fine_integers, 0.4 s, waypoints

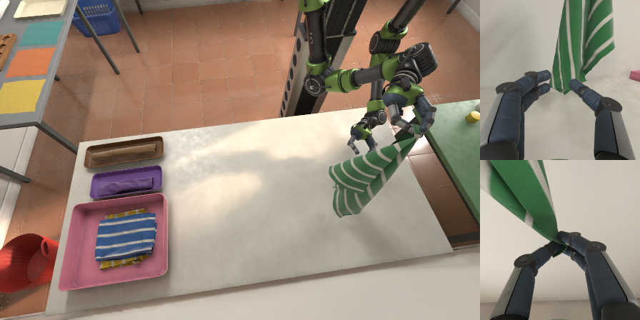R 603 -93 586, 98 -18 6, 15 94 31, 0, tips 0 -3 146, 12 4 147, -12 6 147. L 466 23 182, 92 -38 14, -37 -93 -4, 28, tips 0 23 146, 12 -22 146, -12 -22 147. Base. Camera 844 -563 1057, -44 6 -90, 16 99 -1
60322,-9277,58619,3687,14691,1116,0,0,-341,14591,1152,418,14710,-1151,620,14740,46606,2259,18174,18589,-4083,21615,2795,0,2275,14581,1151,-2216,14636,-1152,-2244,14710,0,0,0

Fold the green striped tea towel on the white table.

60278,-9175,59386,3665,14523,1143,0,0,1558,13461,1151,-1097,13940,-1152,-957,13960,45789,1738,17690,18054,-4202,24359,2700,0,2268,14585,1152,-2116,14636,-1152,-2144,14610,-3,-7,1
